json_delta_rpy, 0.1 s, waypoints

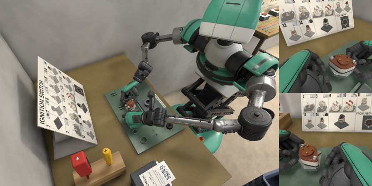R 619 -71 27, 23 58 -78, 94 -33 3, 1, tips 17 35 106, 18 58 108, 6 44 74, -10 40 66, -21 39 59. L 642 -2 33, -23 -56 -79, -94 35 2, 1, tips 18 -36 106, 18 -59 108, 6 -44 74, -10 -40 66, -21 -39 59. Base. Camera 853 441 745, -33 -58 -74, -87 49 0

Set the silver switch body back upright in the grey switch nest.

{"right": {"position": {"x": 8.3, "y": -3.2, "z": 0.5}, "rotation": {"roll": -0.3, "pitch": -0.2, "yaw": 13.4}, "thumb": {"thumb_x": -0.1, "thumb_y": 0.0, "thumb_z": -0.1}, "index": {"index_x": 0.0, "index_y": 1.0, "index_z": -0.1}, "middle": {"middle_x": -0.2, "middle_y": 0.1, "middle_z": 0.0}, "ring": {"ring_x": -0.1, "ring_y": 0.1, "ring_z": 0.4}, "little": {"little_x": 0.5, "little_y": 0.0, "little_z": 0.0}}, "left": {"position": {"x": -7.9, "y": 3.0, "z": 1.5}, "rotation": {"roll": -0.1, "pitch": 0.5, "yaw": 13.7}, "grip": 0.00, "thumb": {"thumb_x": 0.5, "thumb_y": -0.2, "thumb_z": -0.4}, "index": {"index_x": -1.0, "index_y": 0.6, "index_z": 0.3}, "middle": {"middle_x": -0.1, "middle_y": 0.0, "middle_z": 0.1}, "ring": {"ring_x": -0.3, "ring_y": -0.1, "ring_z": -0.5}, "little": {"little_x": 0.3, "little_y": 0.1, "little_z": -0.1}}, "base": {"forward": -0.1, "left": 0.0, "turn_left": 0.0}}
